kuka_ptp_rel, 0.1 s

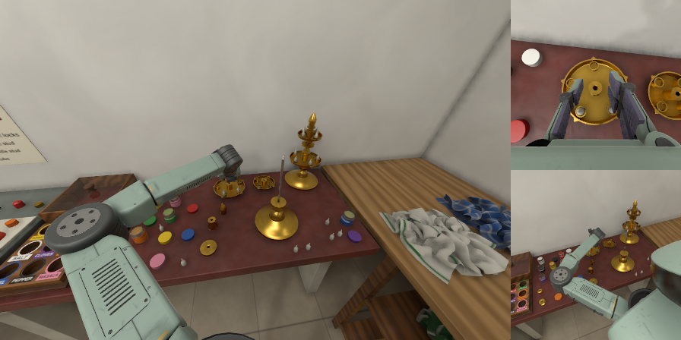R joints -37 96 89 103 118 71 -65, 864 -142 81, 61 -7 -79, -11 -99 1, 43. Torso joints 600. Base. Camera 238 -32 566, 76 -29 -58, -36 -93 0

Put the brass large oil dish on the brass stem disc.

PTP_REL {A1 -0.06, A2 -0.65, A3 0.71, A4 0.04, A5 0.85, A6 -0.50, A7 -0.25}
